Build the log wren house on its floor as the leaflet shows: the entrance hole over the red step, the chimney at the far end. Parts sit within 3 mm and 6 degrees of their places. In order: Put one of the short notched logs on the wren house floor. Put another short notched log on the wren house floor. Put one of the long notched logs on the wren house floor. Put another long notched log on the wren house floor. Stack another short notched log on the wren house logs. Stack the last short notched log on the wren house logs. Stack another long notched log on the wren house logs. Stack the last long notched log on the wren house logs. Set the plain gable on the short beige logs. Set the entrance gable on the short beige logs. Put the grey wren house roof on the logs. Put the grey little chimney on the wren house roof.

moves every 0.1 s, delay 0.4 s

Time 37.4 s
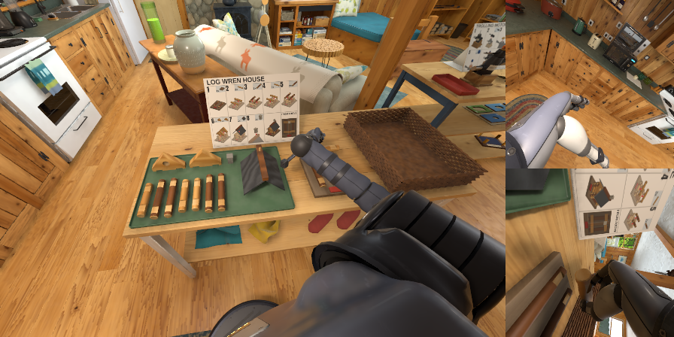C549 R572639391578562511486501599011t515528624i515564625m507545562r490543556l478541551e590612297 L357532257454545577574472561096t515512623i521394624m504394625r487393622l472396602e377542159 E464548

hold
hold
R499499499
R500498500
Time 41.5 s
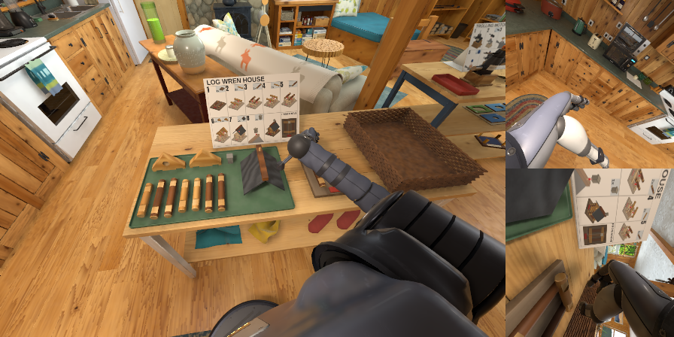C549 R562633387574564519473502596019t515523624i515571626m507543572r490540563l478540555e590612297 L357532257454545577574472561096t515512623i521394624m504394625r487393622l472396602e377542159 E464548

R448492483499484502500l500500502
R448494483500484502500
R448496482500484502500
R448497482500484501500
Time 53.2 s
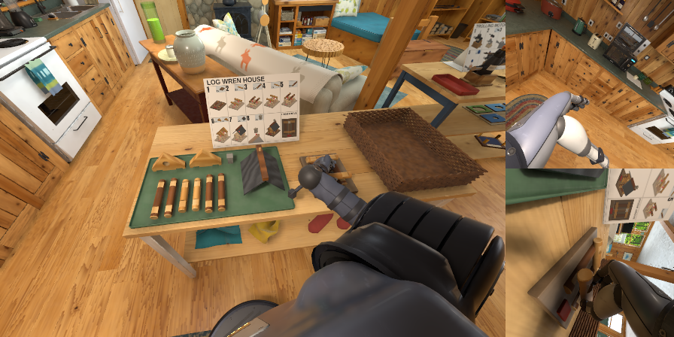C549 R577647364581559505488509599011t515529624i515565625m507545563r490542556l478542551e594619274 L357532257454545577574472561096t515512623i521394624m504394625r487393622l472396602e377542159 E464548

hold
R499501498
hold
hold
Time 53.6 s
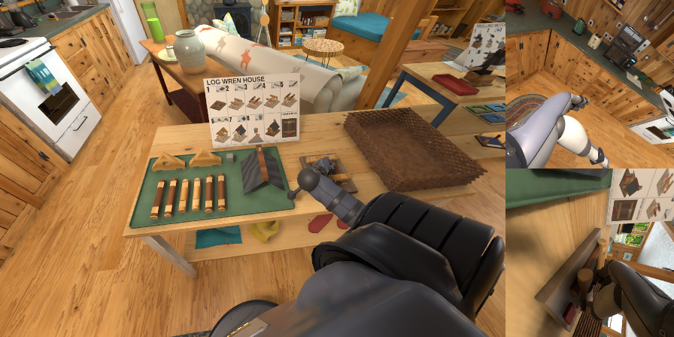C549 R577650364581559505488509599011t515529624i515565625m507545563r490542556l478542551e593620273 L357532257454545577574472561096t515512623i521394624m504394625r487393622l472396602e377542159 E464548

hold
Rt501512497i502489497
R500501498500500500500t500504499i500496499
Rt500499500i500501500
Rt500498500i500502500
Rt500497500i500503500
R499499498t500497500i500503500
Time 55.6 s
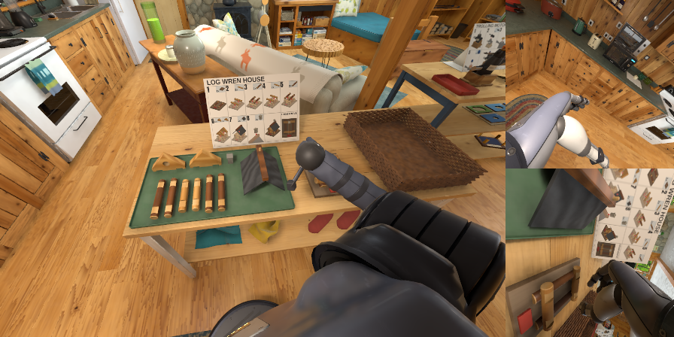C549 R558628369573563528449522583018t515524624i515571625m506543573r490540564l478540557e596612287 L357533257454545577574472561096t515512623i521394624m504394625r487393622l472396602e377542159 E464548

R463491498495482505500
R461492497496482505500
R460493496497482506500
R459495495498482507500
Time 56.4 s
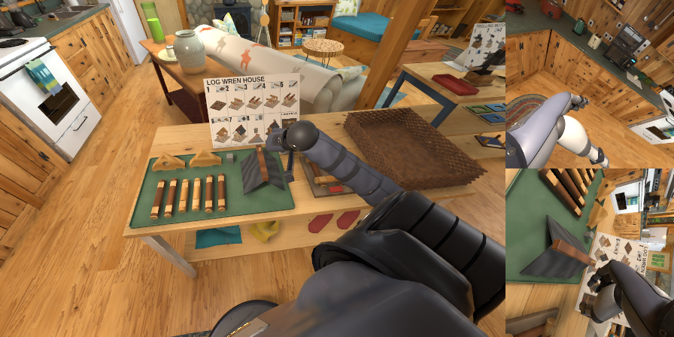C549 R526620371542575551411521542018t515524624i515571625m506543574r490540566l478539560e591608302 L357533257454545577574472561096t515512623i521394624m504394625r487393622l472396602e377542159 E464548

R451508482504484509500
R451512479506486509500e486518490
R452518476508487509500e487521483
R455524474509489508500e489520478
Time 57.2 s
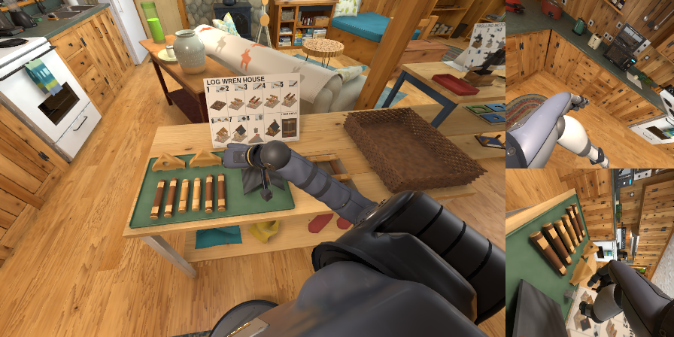C549 R485625360495573568400496497018t515524624i515571625m506543574r490540566l478539560e577619301 L357532257454545577574472561096t515512623i521394624m504394625r487393622l472396602e377542159 E464548

R493526491503499501500
R497515495
R499506497
hold
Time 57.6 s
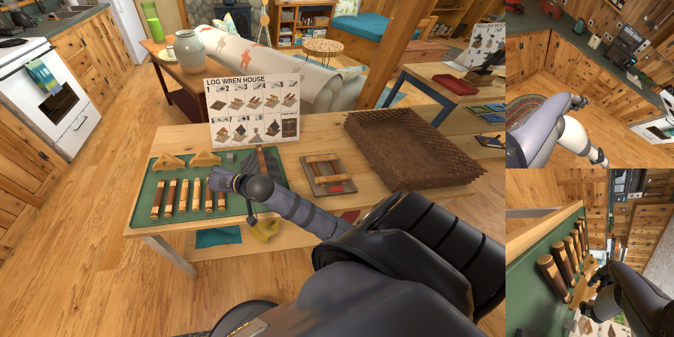C549 R472638352485563576401490489018t515524624i515571625m506543574r490540566l478539560e571629286 L357532257454545577574472561096t515512623i521394624m504394625r487393622l472396602e377541159 E464548

hold
hold
hold
hold
R498502497
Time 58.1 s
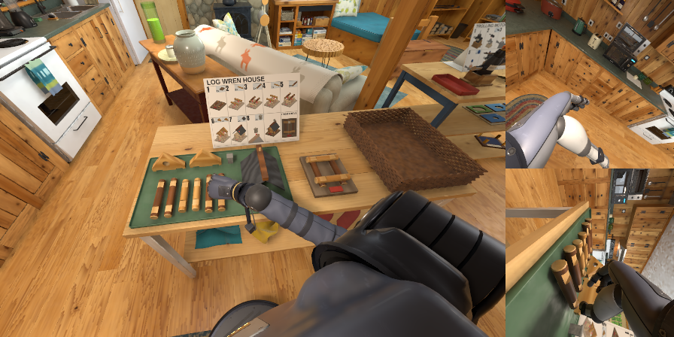C549 R472643352484561577401489489018t515524624i515571625m506543574r490540566l478539560e571631281 L357532257454545577574472561096t515512623i521394624m504394625r487393622l472396602e377541159 E464548

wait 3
R499508496
R499514496
R499517497
R498517498
R499515497
R499513496
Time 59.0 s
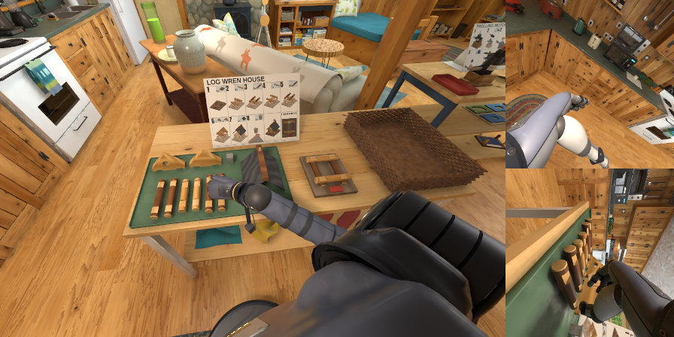C549 R471644351484561577401489489018t515524624i515571625m506543574r490540566l478539560e571631281 L357532257454545577574472561096t515512623i521394624m504394625r487393622l472396602e377541159 E464548

R499510497
R498507497501499500500
hold
R499502497
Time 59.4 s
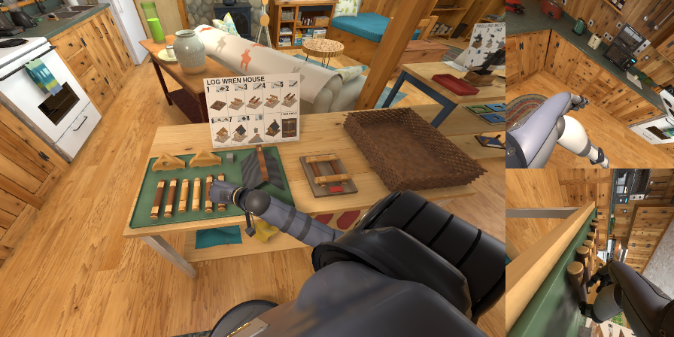C549 R471651352484561577401489489018t515524624i515571625m506543574r490540566l478539560e571632278 L357532257454545577574472561096t515512623i521394624m504394625r487393622l472396602e377541159 E464548

hold
hold
R498501497500500499500t500503500i500496500
Rt500504500i500495500
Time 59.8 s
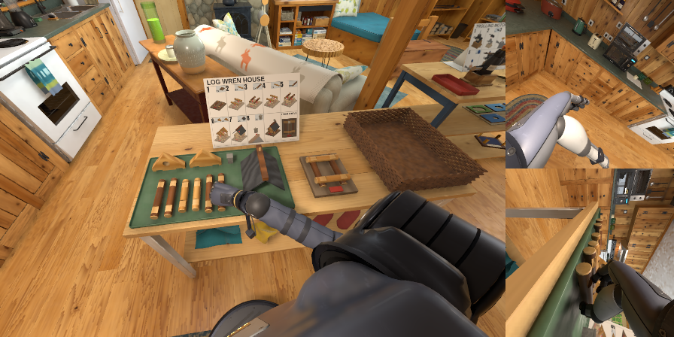C549 R471654351484561578401489488018t515524624i515571625m506543574r490540566l478539560e571632277 L357532257454545577574472561096t515512623i521394624m504394625r487393622l472396602e377541159 E464548

Ri500495500
R499501497t500503500i500494500
Rt500503500i500499500
Ri501496499
Rt501509498i502490497m500500498r500500497l501500498
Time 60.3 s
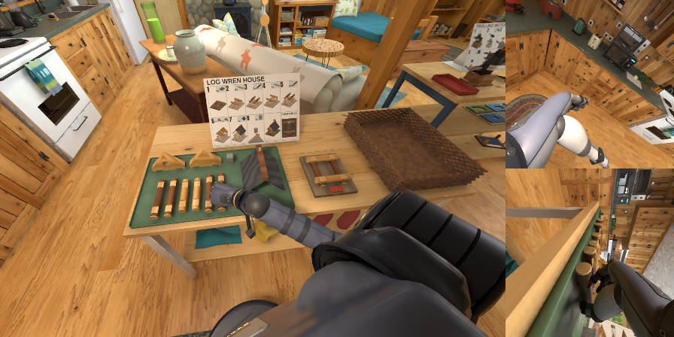C549 R471653352485561578401490488015t515526624i515568626m506543574r490540566l478539560e571632277 L357532257454545577574472561096t515512623i521394624m504394625r487393622l472396602e377541159 E464548

R499500497t501514496i502484495m500500497
R499490497t502515495m500500497r500500497l501500497
R501479497t502516495i502484495m500500497r500500497
R505466498499500499500m500500497l501500498e512486527
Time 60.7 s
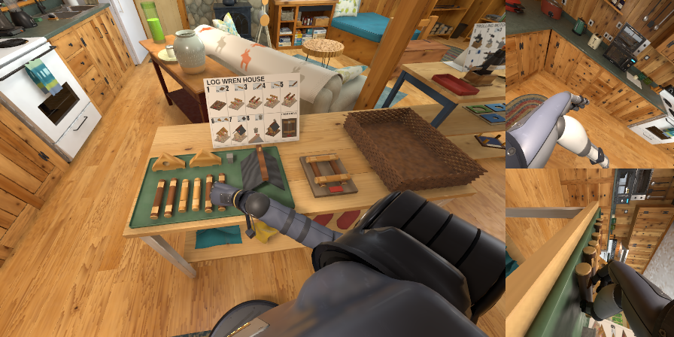C549 R471653352485561578401490488012t515528624i515566626m506543574r490540566l478539560e571632277 L357532257454545577574472561096t515512623i521394624m504394625r487393622l472396602e377541159 E464548

R510458500498500498500t501515496m500500497r500500497l500500498e516482533
R518455502498499496500m500500497l500500498e523475539
R526459504497499495500m500500497r500501497l500500498
R534464506496500495500
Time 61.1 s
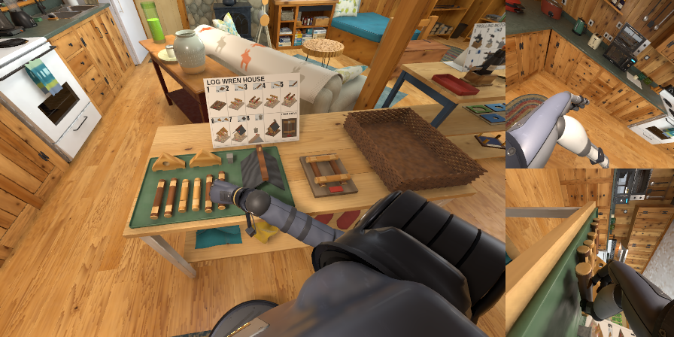C549 R472649352485561578401490488010t515529624i515564625m507543571r490540563l479539556e571631279 L357532257454545577574472561096t515512623i521394624m504394625r487393622l472396602e377541159 E464548

R540471507496500495500m500500497r500501497l500501498
R544477508497499495500e549451517
R546483509497500495500e550448507
R548488509497500495500m500501499r500501499l500501499e547449497
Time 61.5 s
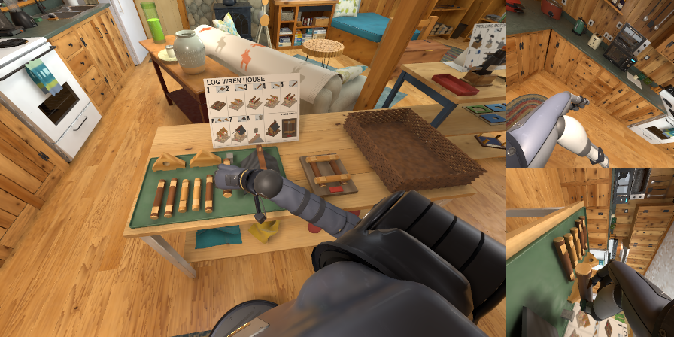C549 R481631353487564575401494488010t515528624i515564625m507544567r490540559l479540554e578624290 L357533257454545577574472561096t515512623i521394624m504394625r487393622l472396602e377542159 E464548

R548491509498500496500e541457487
R549495509498500497500e532470478
R550499510e523483472
R551503510e515492471
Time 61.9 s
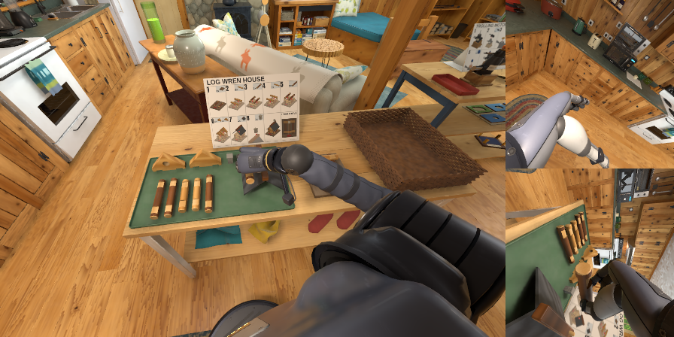C549 R500620358492569572401500488010t515528624i515564625m507544564r490541557l478541552e596607296 L357533257454545577575472561096t515512623i521394624m504394625r487393622l472396602e377542159 E464548

R552505510e510498473
R552507510
R551510510501500501500
R551512509502500502500
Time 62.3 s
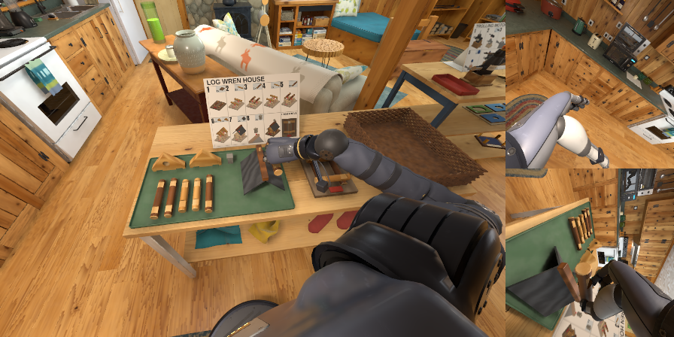C549 R521617362494571570401503488011t515528624i515564625m507545563r490542556l478541551e610595285 L357532257454545577575472561096t515512623i521394624m504394625r487393622l472396602e377542159 E464548

R551513509502500502500
R549515509502500503500
R548517508503500504500
R547520508504501505500
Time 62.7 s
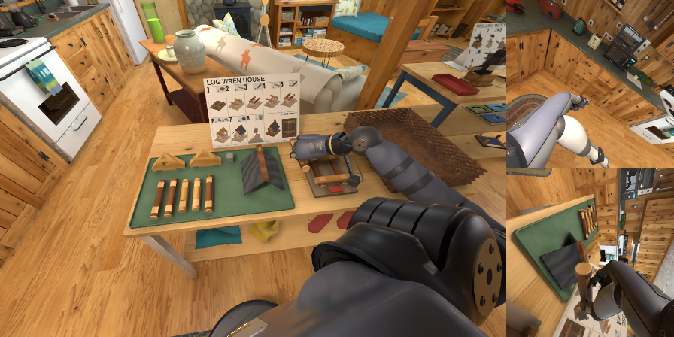C549 R544620368493571570401503488011t515528624i515564625m507545563r490542556l478541551e613596270 L357532257454545577575472561096t515512623i521394624m504394625r487393622l472396602e377542159 E464548

R546522508504500505500
R542525507504500505500
R535527506504500505500
R522525503503500504500
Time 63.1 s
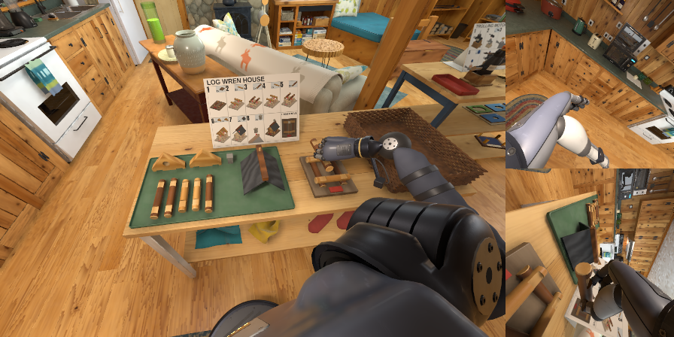C549 R566626372490568573401498488011t515528624i515564625m507545563r490542556l478541551e611601262 L357532257454545577575472561096t515512623i521394624m504394625r487393622l472396602e377542159 E464548

R511520500e494504526
R503511498e498500524
R500503498e499499523 L497501496
Re499499523
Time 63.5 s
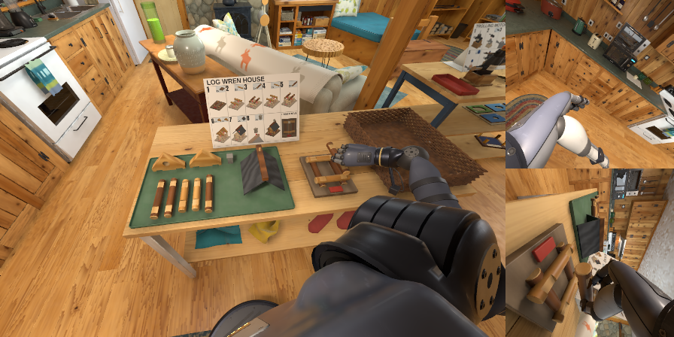C549 R584636377484562577401491487011t515528624i515564625m507545563r490542556l478541551e606608262 L357532257454545577575472561096t515512623i521394624m504394625r487393622l472396602e377542159 E464548

hold
hold
Rt500515496m500501499r499501499
R499500498
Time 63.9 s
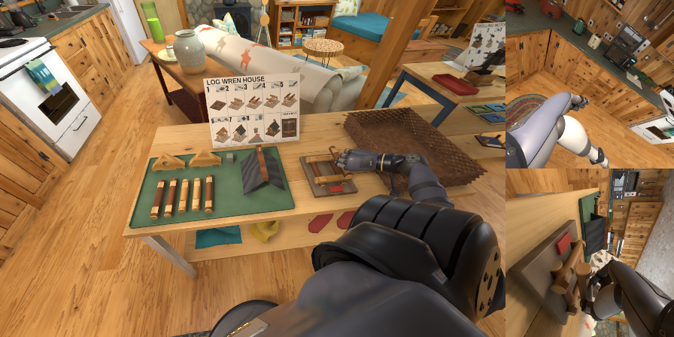C549 R588641377483561577401489487011t515528624i515564625m507545563r490542556l478541551e605609263 L357532256454545577574472561096t515512623i521394624m504394625r487393622l472396602e377542159 E464548

hold
R499499498
hold
hold
hold
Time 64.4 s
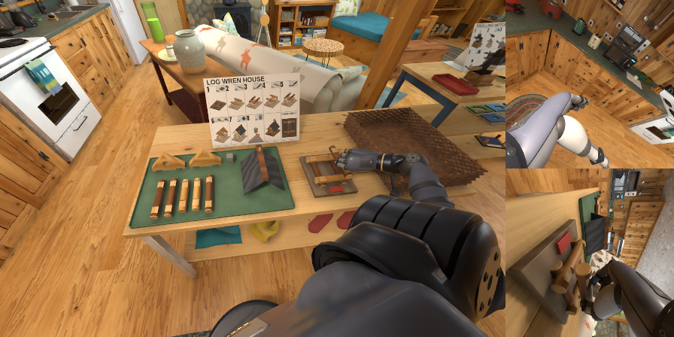C549 R588641377484561577401490487011t515528624i515564625m507545562r490543556l478541551e605609263 L357532256454545577574472561096t515512623i521394624m504394625r487393622l472396602e377542159 E464548

R498505498
R498509498501500499500
R498510498
R497509498500500500500
R498507497
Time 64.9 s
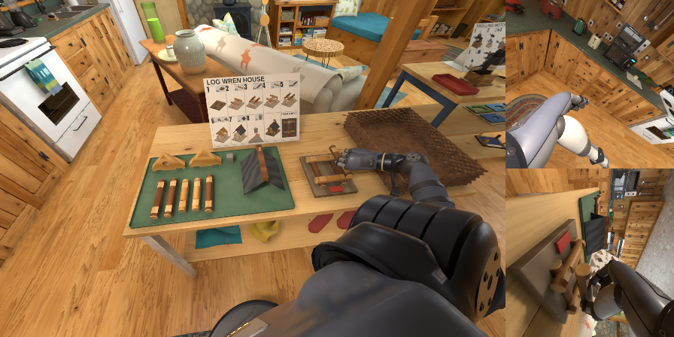C549 R588641377484561577401490487012t515528624i515564625m507545562r489543556l478541551e605609263 L357532256454545577574472561096t515512623i521394624m504394625r487393622l472396602e377542159 E464548

R499506497
R498505497
R498504497
hold
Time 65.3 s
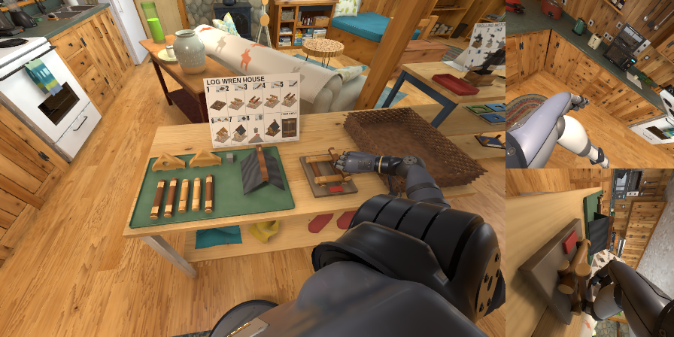C549 R588644378484561578401491487012t515528624i515564625m507545562r489543556l478541551e604611263 L357532256454545577574472561096t515512623i521394624m504394625r487393622l472396602e377542159 E464548

hold
hold
Rt500508498i501492498
Rt501500500i500499500
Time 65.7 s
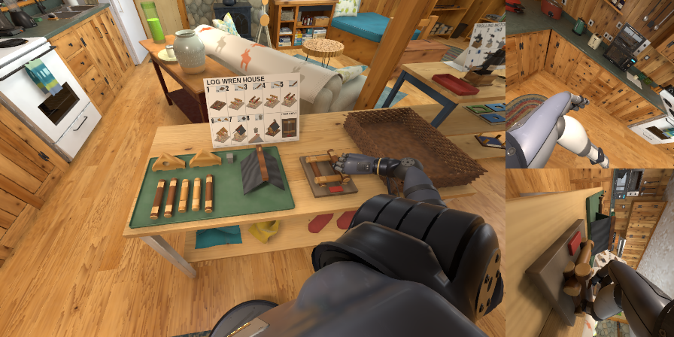C549 R588646377484561578401490487011t514528624i515564625m507545562r489543556l478541551e603611263 L357532256454545577574472561096t515512623i521394624m504394625r487393622l472396602e377542159 E464548

R498501498t500498500i500501500
Rt500497500i500503500
Rt500497500i500504500
R498499498
R496489497m500499504r500499504l500499502
R493478496t501499500i500501500m500499506l501498505
R483470494i500501500m500500506r500498507l500499504e506490515
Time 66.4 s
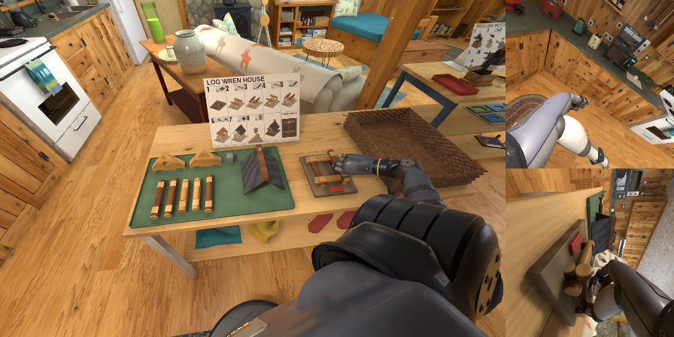C549 R588647377484561577401491487016t514525624i515567625m507545562r489543556l478541551e603611264 L357532256454545577574472561096t515512623i521394624m504394625r487393622l472396602e377542159 E464548

R471466492m499500506e507490513
R461468490m499501503r500501503l500500502e505493512
R455474488m500500502r500500502e502497512
R451480487m500500502r500500502l501500502e501498514
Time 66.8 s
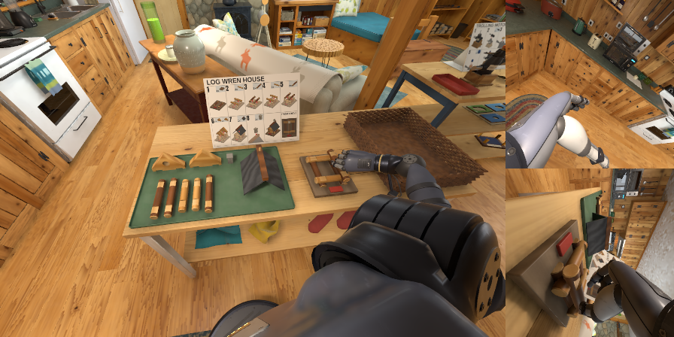C549 R586640377484561578401491488018t514524624i515569626m507544567r490542560l478540554e604610263 L357532256454545577574472561096t515512623i521394624m504394625r487393622l472396602e377542159 E464548

R449485487l501500502e501498517
R448489486m500500502r500500502e501499520
R447491486e500499523
R446493486m500500501l500499501e499500526
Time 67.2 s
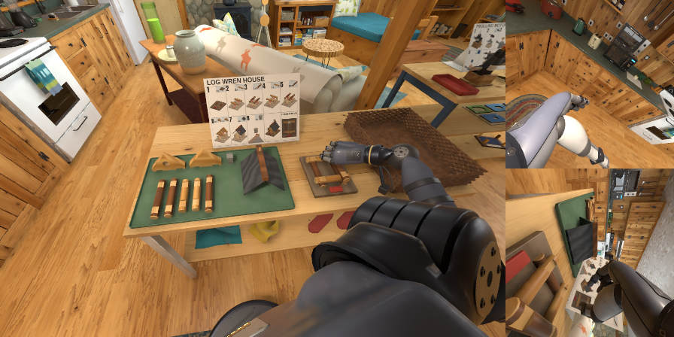C549 R569628373485561578401491488019t515523624i515570626m506545571r490541564l478540557e607607259 L357533256454545577574472561096t515512623i521394624m504394625r487393622l472396602e377542159 E464548

R446495486m500499501e498501529
R446498485e494505531
R446499485e488511533
R446501486l501500500e482517533
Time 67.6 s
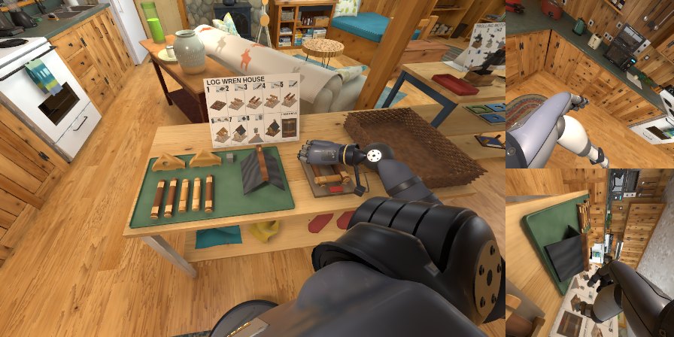C549 R546623369485561578401491488019t515523624i515570626m506544573r490541566l478540559e608606260 L357533256454545577574472561096t515512623i521394624m504394625r487393622l472396602e377542159 E464548

R446503486e475522532
R445505485
R445506485
R446508485501499500500
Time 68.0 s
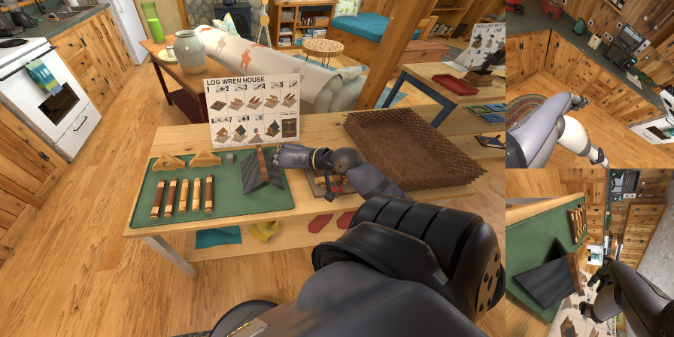C549 R524622364484561578401490488019t515523624i515570626m506543574r490541566l478539560e605608268 L357533256454545577574472561096t515512623i521394624m504394625r487393622l472396602e377542159 E464548

R446510485e458524516
R446513485e455522511
R446514485
R448517485500500500500
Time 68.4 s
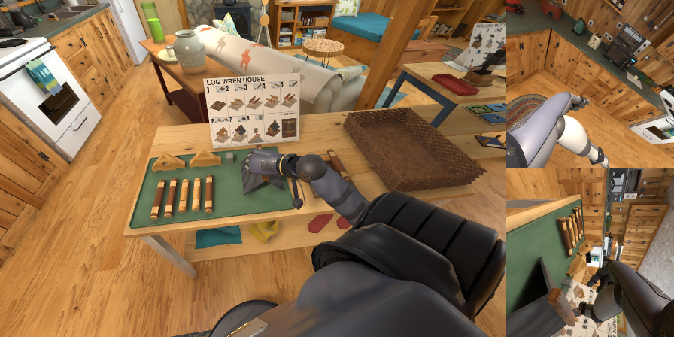C549 R501623359485561578401490488019t515523624i515570626m506543574r490541566l479539559e591621276 L357533256454545577574472561096t515512623i521394624m504394625r487393622l472396602e377542159 E464548

R450521486
R456526487500499501500
R464529489
R477528492
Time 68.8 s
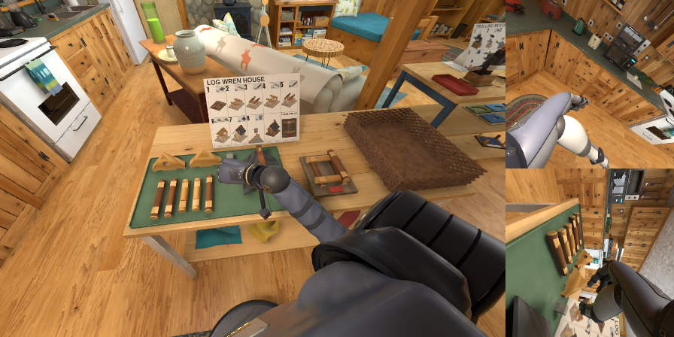C549 R479628355485560578401490488019t515523624i515570626m506543574r490541566l479539559e569632277 L357533256454545577574472561096t515512623i521394624m504394625r487393622l472396602e377542159 E464548

R488523494e500500504
R496514496
hold
hold
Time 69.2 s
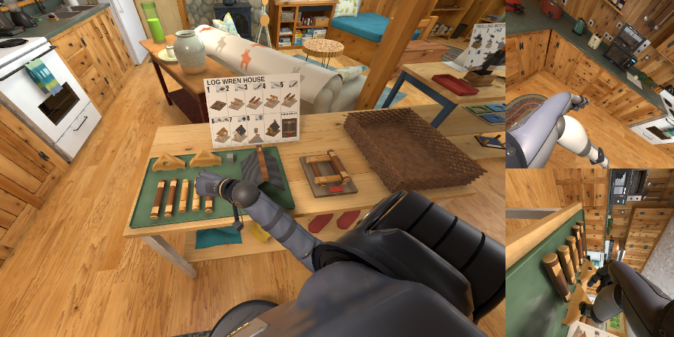C549 R462639351484560578401489488019t515523624i515570626m506543574r490541566l479539559e553637273 L357533257454545577574472561096t515512623i521394624m504394625r487393622l472396602e377542159 E464548

hold
hold
hold
R498501497
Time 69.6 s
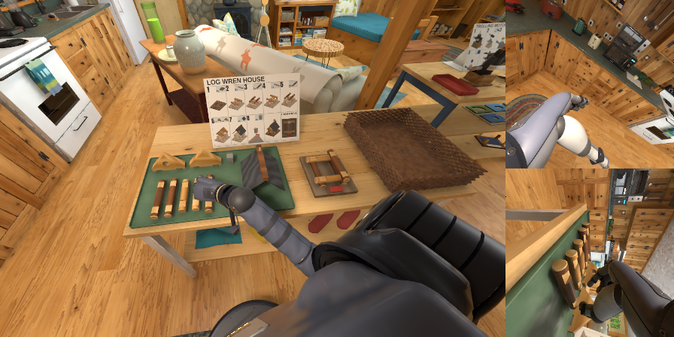C549 R460643350484560578401489488019t515523624i515570626m506543574r490541566l479539559e551638270 L357532257454545577574472561096t515512623i521394624m504394625r487393622l472396602e377542159 E464548

R498502496
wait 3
R499507498
R499514498
R499518497500500499500
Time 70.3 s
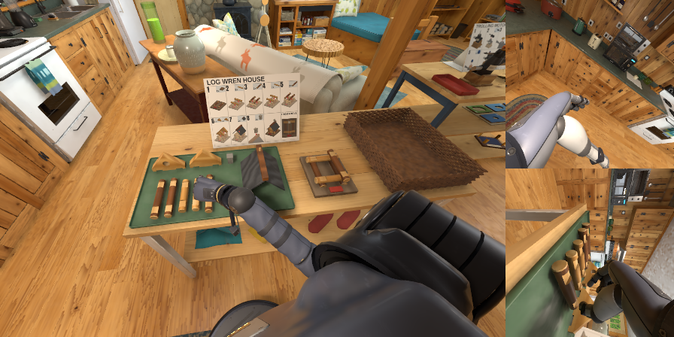C549 R460643350484560578401489488019t515523624i515570626m506543574r490541566l479539559e551638269 L357532257454545577574472561096t515512623i521394624m504394625r487393622l472396602e377542159 E464548

R499517497
R499515497
R499513497
R499509497
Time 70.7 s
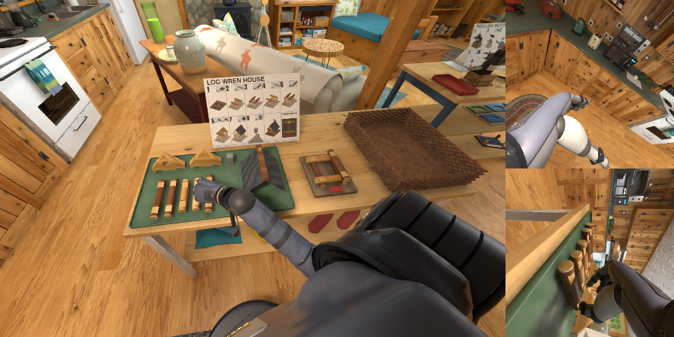C549 R460647350484560578401489488019t515523624i515570626m506543574r490541566l479539559e552638269 L357532257454545577574472561096t515512623i521394624m504394625r487393622l472396602e377542159 E464548

R499507497
hold
hold
hold
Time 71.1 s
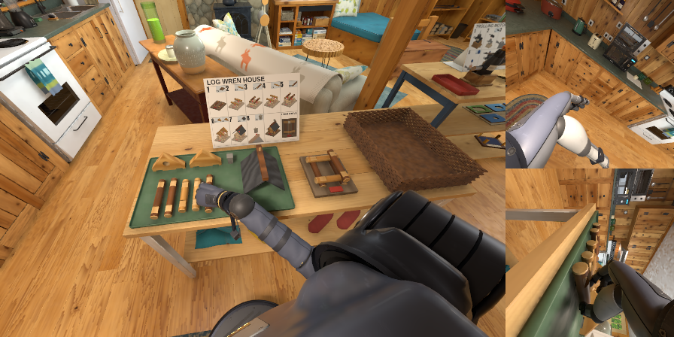C549 R460653350484561578401490488019t515523624i515570626m506543574r490541566l479539559e553638267 L357532257454545577574472561096t515512623i521394624m504394625r487393622l472396602e377542159 E464548

Rt500504500i500494500
hold
Rt500504500i500494500
R498501497t500504500i500495500
Rt500502500i500496499
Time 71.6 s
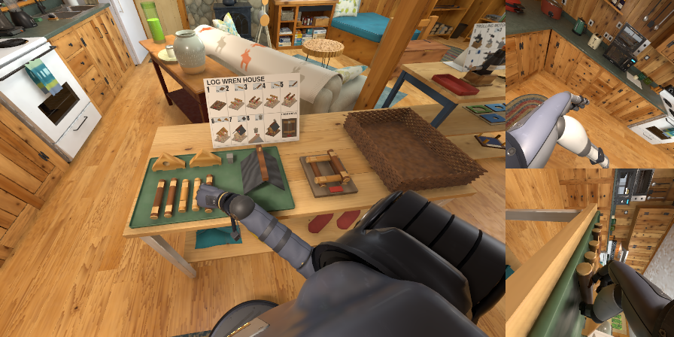C549 R460654350484561578401490488018t515523624i515570626m506543574r490541566l479539559e553638267 L357532257454545577574472561096t515512623i521394624m504394625r487393622l472396602e377542159 E464548

Rt501508498i502490497m500500498r500500498l500500498
Rt501514496i502485495m500500497r500500497
R499499497t501516495i502485495m500500497l501500497
R500490498t501517495i502484495m500500497r500500497l501501497
R502479498m500500497r500500497
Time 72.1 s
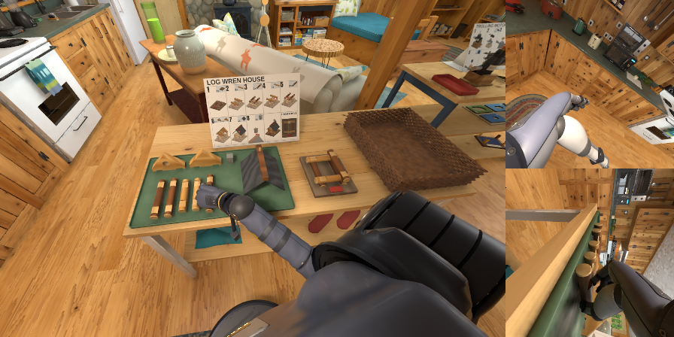C549 R460654350484561578401490488013t515527625i515565626m506543574r490541566l479539559e553638267 L357532257454545577574472561096t515512623i521394624m504394625r487393622l472396602e377542159 E464548

R509468499t501516496m500500497r500500497l500500498e511495524
R516460501m500500497r500500497l500500498
R525459504
R533464506m500500497r500501497l500501498
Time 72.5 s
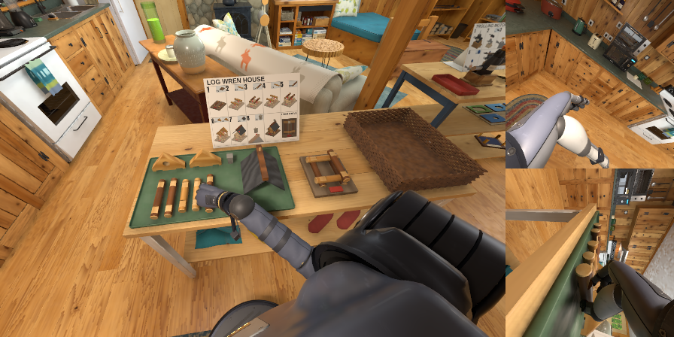C549 R460652350484560578401490488011t515528624i515563625m507544570r490541563l479539556e553638268 L357533257454545577574472561096t515512623i521394624m504394625r487393622l472396602e377542159 E464548

R539470507
R543475508m500500497r500501498l500501498e546479523
R546481508e550475517
R547485508m500501498r500501498l500501499e553471512
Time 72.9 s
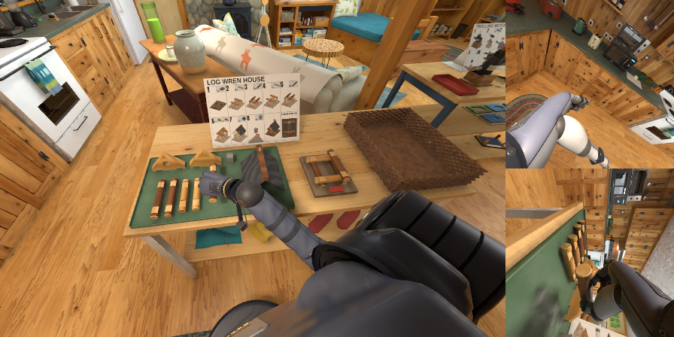C549 R468636352484560578401490488011t515528624i515563625m507544567r490540560l479540554e557637273 L357533257454545577574472561096t515512623i521394624m504394625r487393622l472396602e377542159 E464548

R548489509e554467507
R549492510e552464502
R549496510e549463498
R550498510e543463495
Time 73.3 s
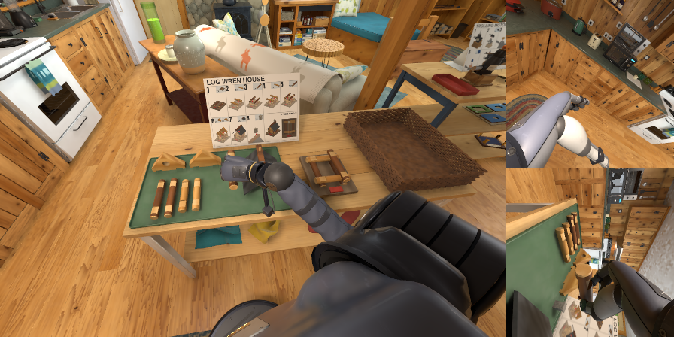C549 R486624356484561578401489488011t515528624i515563625m507544564r490541557l478541551e574630279 L357533257454545577575472561096t515512623i521394624m504394625r487393622l472396602e377542159 E464548

R550500510e536465492
R550502510e528469491
R550505510e520477492
R550507510e512485494
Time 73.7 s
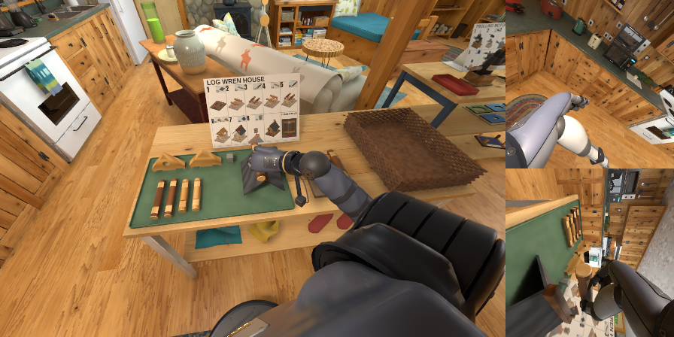C549 R508620361484561578401489488011t515528624i515563625m507545562r490542556l478542551e595618276 L357533256454545577575472561096t515512623i521394624m504394625r487393622l472396602e377542159 E464548

R549511510e505494497
R549514509
R547518509
R544521508
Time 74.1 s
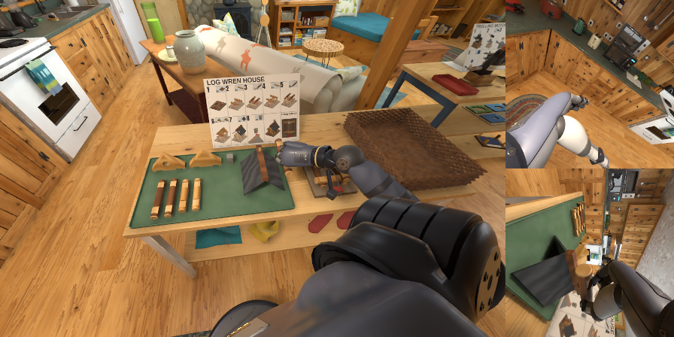C549 R530621366484560578401490488011t515528624i515563625m507545562r490542556l478542551e607606267 L357533256454545577575472561096t515512623i521394624m504394625r487393622l472396602e377542159 E464548

R539527507
R531530505
R519528503
R508522500
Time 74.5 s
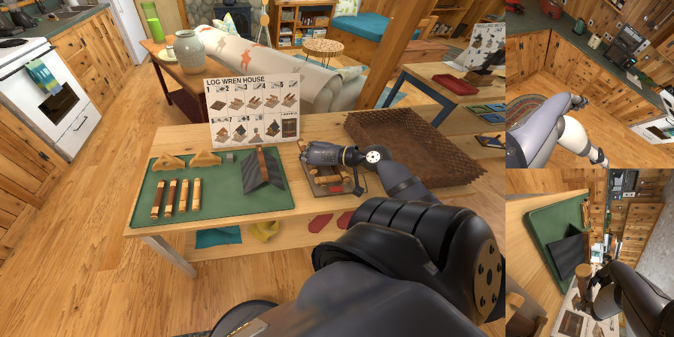C549 R552627371484560578401490488011t515528624i515563625m507545562r490542556l478542551e608605260 L357533256454545577575472561096t515512623i521394624m504394625r487393622l472396602e377542159 E464548

R501512498
hold
hold
hold
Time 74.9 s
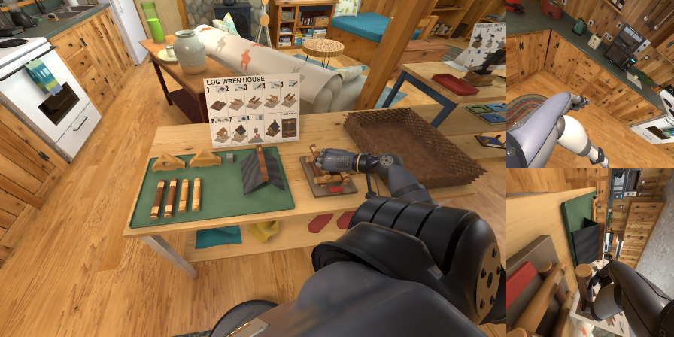C549 R566638374484560578401489488011t515528624i515563625m507545562r490542556l478542551e605610259 L357533256454545577575472561096t515512623i521394624m504394625r487393622l472396602e377542159 E464548

hold
hold
R500500498
hold
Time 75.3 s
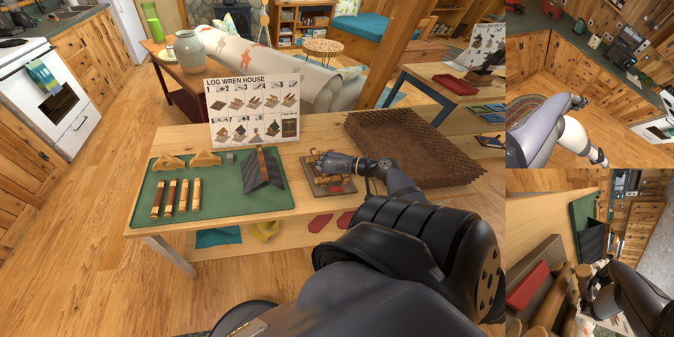C549 R567641375484560578401490488011t515528624i515563625m507545562r490542556l478542551e604611259 L357533256454545577574472561096t515512623i521394624m504394625r487393622l472396602e377542159 E464548

hold
R499500498
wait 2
R498505498500500499500
R497509498500500498500
R498509498
R499508498
